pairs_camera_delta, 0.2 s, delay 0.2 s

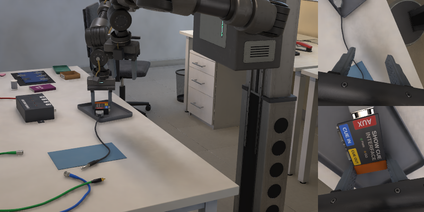R -235 -1 1956, -2 94 33, -99 2 -12, 55. L -119 -107 1636, 4 85 52, 96 11 -24, 62. Base. Camera 621, 2 -95 -31

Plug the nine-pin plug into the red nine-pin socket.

R: position x=+0 y=+2 z=+1 rotation rx=+0.1 ry=+0.2 rz=-0.2 grip=+15 | L: position x=+0 y=+0 z=+0 | base forward=+0 left=+0 turn_left=+0.0
